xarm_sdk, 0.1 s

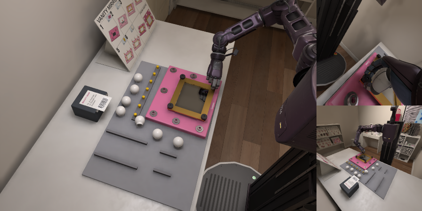R 332 -275 64, -2 14 -99, -13 98 14, 16, tips 8 26 103, 21 54 105, 5 55 105, -9 36 47, -18 35 42. Base. Camera 374 517 943, 15 -55 -82, -95 -32 4
arm.set_servo_cartesian([331.5, -275.2, 64.0, 171.9, -0.1, -172.2])
arm.set_gripper_position(173)
arm.move_thumb(8.0, 25.5, 103.4)
arm.move_index(21.0, 53.7, 104.9)
arm.move_middle(5.2, 55.3, 104.5)
arm.move_ring(-8.5, 35.8, 46.8)
arm.move_little(-18.1, 35.0, 42.4)
base.move(0.0, 0.0, 0.0)

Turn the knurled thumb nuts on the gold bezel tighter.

arm.set_servo_cartesian([331.1, -275.5, 64.4, 171.8, -0.1, -172.9])
arm.set_gripper_position(15)
arm.move_thumb(23.6, 57.9, 86.1)
arm.move_index(17.3, 36.7, 97.9)
arm.move_middle(4.0, 39.9, 97.3)
arm.move_ring(-8.7, 36.0, 46.5)
arm.move_little(-17.5, 34.2, 43.2)
